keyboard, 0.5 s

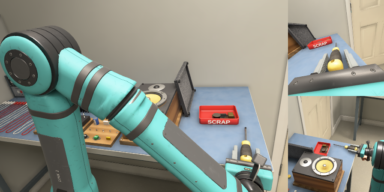R 255 461 481, 41 6 91, 91 1 -41, 50. Camera 476, -6 42 91, 99 15 0

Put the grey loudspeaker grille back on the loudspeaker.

> a3 r27 s8
